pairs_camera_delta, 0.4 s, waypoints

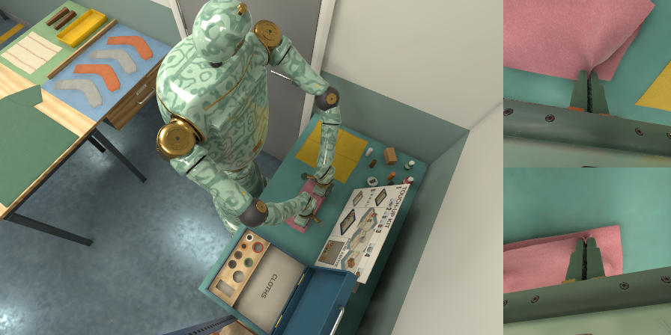R 245 242 1262, 20 49 85, -53 78 -33, 3. L 335 122 1313, 20 50 84, 54 -77 33, 3. Base. Camera 1288, -6 -44 -90

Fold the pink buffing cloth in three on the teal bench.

R: position x=-1 y=-4 z=-12 rotation rx=-0.9 ry=+1.5 rz=-0.7 grip=+2 | L: position x=+1 y=-7 z=-11 rotation rx=-1.1 ry=+1.4 rz=-0.7 grip=+2 | base forward=+0 left=+0 turn_left=+0.0
